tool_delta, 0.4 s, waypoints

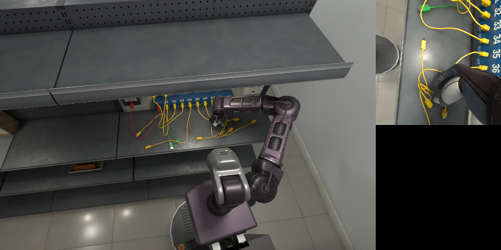R 170 872 496, 58 79 -20, -63 59 51, 15, tips 13 25 104, 18 53 105, 3 53 105, -10 53 102, -23 56 92. Base. Camera 2001, -1 87 50, 100 1 0

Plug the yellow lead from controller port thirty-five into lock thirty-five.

R505499537500500500499t500501500i500500500m500500500r500500500l500500500 B500500500
